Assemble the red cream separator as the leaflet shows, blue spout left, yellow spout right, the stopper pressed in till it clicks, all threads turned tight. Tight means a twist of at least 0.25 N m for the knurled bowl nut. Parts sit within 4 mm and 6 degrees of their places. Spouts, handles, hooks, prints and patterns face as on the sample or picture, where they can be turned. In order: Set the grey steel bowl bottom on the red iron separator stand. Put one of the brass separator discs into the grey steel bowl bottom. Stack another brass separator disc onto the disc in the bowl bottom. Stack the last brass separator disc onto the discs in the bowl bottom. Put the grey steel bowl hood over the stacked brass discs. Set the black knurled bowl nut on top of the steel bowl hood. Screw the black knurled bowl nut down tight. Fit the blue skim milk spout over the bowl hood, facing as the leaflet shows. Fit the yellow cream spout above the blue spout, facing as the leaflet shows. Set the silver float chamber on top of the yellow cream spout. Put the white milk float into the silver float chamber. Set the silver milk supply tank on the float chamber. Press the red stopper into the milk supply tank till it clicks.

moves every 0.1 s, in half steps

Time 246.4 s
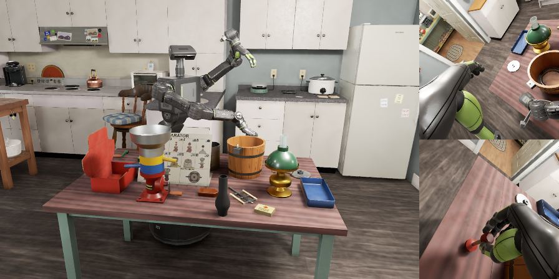C518 R570668739501600500596499472016t515532624i522562625m504563625r487557622l473559610e478605713 L550541750501600500421501561096t515529613i521378614m504378615r487377611l471381591e544533829

R498430499
R497410497e502452484
R493396496e501442482
R488390492500502500500e495442480
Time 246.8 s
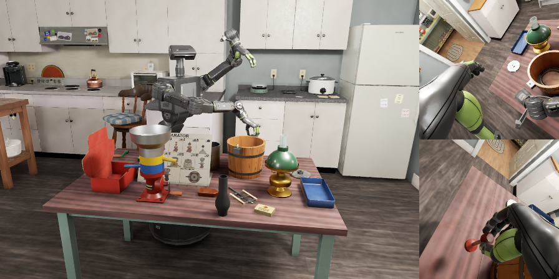C518 R570649739501600500596499472016t515532624i522562625m504563625r487557622l473559610e477595710 L549541750501600500421501561096t515529613i521378614m504378615r487377611l471381591e545533829

R479392486500506500500e491448479
R466400474500512500500e483448472
R453408462499514502500
R442418455499514502500
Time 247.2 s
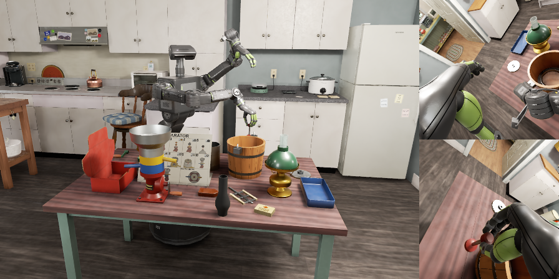C518 R563628733501600499594499465016t515532624i522562625m504563625r487557622l473559610e473584703 L550541750501600500421501561096t515529613i521378614m504378615r487377611l471381591e545533829

R434428448502514501500
R427438442502514501500
R424446437500516500500
R421454434499516502500e431476458
